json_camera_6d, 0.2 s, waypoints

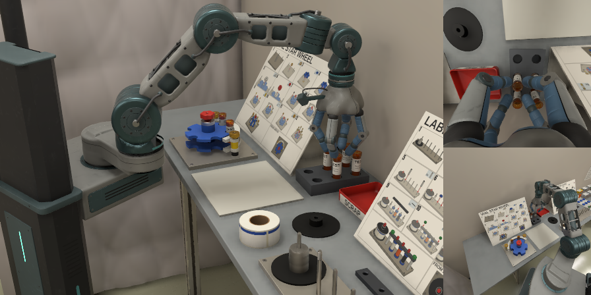R 282 -1 1420, 4 92 40, 48 -36 80, 35, tips 0 -27 158, 27 0 158, 0 27 158, -27 0 158. Base. Camera 687, -4 -92 -40
{"arm": {"position": [0.282, -0.001, 1.420], "rotation": [-0.877, -0.163, 0.453, 0.480, -0.364, 0.798], "gripper": 0.035, "thumb": [0.000, -0.027, 0.158], "index": [0.027, 0.000, 0.158], "middle": [0.000, 0.027, 0.158], "ring": [-0.027, 0.000, 0.158]}, "base": [0.000, 0.000, 0.000]}

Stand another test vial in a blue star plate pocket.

{"arm": {"position": [0.282, 0.002, 1.423], "rotation": [-0.877, -0.162, 0.453, 0.480, -0.364, 0.798], "gripper": 0.035, "thumb": [0.000, -0.027, 0.158], "index": [0.027, 0.000, 0.158], "middle": [0.000, 0.027, 0.158], "ring": [-0.027, 0.000, 0.158]}, "base": [0.000, 0.000, 0.000]}
